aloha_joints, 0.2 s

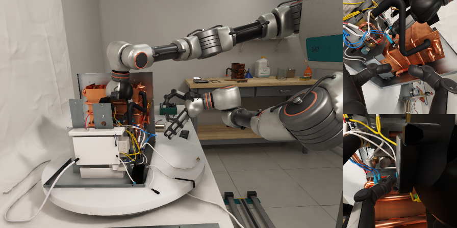R joints 75 10 -82 49 63 -83 42, 778 -189 251, 14 -14 -98, 99 -2 15, 8, tips 0 -14 144, 23 78 145, 0 12 146, -23 78 145. L joints 45 -5 -93 75 -36 -67 -119, 613 -193 279, 94 -28 -20, 0 -59 81, 27, tips 0 23 129, 23 -102 130, 0 -22 131, -23 -102 129. Torso joints 842. Base. Camera 662 614 475, -9 -96 -26, -99 10 -3
[0.789, -0.079, -1.626, 1.308, -0.620, -1.168, -2.072, 0.21, 0.000, 0.023, 0.129, 0.023, -0.102, 0.130, 0.000, -0.022, 0.131, -0.023, -0.102, 0.129, 1.307, 0.166, -1.431, 0.858, 1.108, -1.454, 0.736, 0.07, 0.000, -0.014, 0.144, 0.023, 0.078, 0.145, 0.000, 0.012, 0.146, -0.023, 0.078, 0.145, 0.842, 0.000, 0.000, 0.000]

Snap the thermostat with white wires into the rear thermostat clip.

[0.789, -0.078, -1.626, 1.310, -0.620, -1.168, -2.072, 0.21, 0.000, 0.023, 0.129, 0.023, -0.101, 0.130, 0.000, -0.022, 0.130, -0.023, -0.102, 0.129, 1.326, 0.141, -1.431, 0.814, 1.117, -1.463, 0.697, 0.00, 0.000, 0.010, 0.132, 0.023, 0.078, 0.145, 0.000, -0.031, 0.113, -0.023, 0.078, 0.145, 0.842, 0.000, 0.000, 0.000]
